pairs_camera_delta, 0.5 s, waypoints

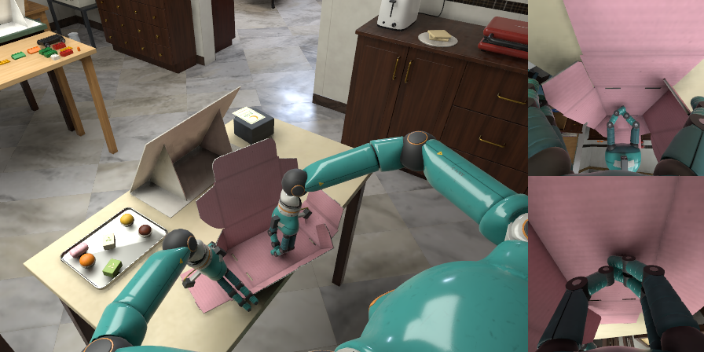R 37 210 1119, -19 82 54, 55 54 -63, 0, tips 0 2 141, 12 -3 141, -12 -1 144. L -78 258 1031, 44 46 77, -51 -57 64, 126, tips 0 104 124, 12 -101 129, -12 -100 131. Base. Camera 897, 1 -77 -64

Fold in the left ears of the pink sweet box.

R: position x=+1 y=+3 z=+5 rotation rx=-0.3 ry=+0.0 rz=-0.1 thumb thumb_x=+0 thumb_y=+21 thumb_z=-15 index index_x=+0 index_y=-15 index_z=-8 middle middle_x=+0 middle_y=-18 middle_z=-11 | L: position x=-25 y=-31 z=+9 rotation rx=-1.0 ry=-0.8 rz=-2.6 thumb thumb_x=+0 thumb_y=-5 thumb_z=+3 index index_x=+0 index_y=+9 index_z=+6 middle middle_x=+0 middle_y=+4 middle_z=+2 | base forward=+0 left=+0 turn_left=+0.0
